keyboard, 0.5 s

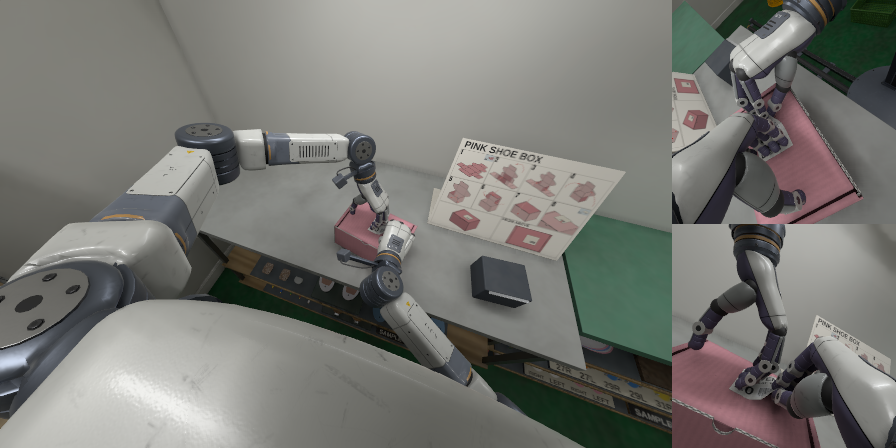R 154 554 353, 14 78 61, 43 -60 67, 0, tips 15 40 125, 21 50 126, 4 50 126, -13 47 122, -27 49 109. L 84 557 402, -23 97 4, -81 -22 54, 59, tips 15 -9 124, 21 -84 125, 4 -83 125, -12 -85 121, -27 -87 109. Base. Head 21 56. Camera 1534, 0 83 56, 100 0 0

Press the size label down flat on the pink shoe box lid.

R> d1 r1 w2 z2 thumb -1 -23 7 index 1 16 5 middle -1 12 5 ring 0 5 0 little -1 4 0 L> f2 z2 middle -1 0 0
